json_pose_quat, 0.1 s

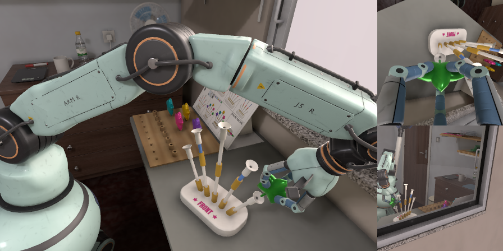R 273 -481 238, 6 47 -88, 61 68 40, 31, tips 0 -22 145, 19 11 145, -23 14 146. Base. Camera -148 -546 652, 66 51 -56, 62 -78 3
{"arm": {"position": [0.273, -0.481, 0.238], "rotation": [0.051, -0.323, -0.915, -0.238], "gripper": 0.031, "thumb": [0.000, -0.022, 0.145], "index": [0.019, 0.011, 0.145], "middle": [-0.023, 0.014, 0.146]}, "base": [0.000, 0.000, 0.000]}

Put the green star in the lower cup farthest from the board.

{"arm": {"rotation": [0.050, -0.323, -0.915, -0.237], "gripper": 0.016, "thumb": [-0.001, -0.018, 0.144], "index": [0.012, 0.014, 0.143], "middle": [-0.006, 0.004, 0.138]}}
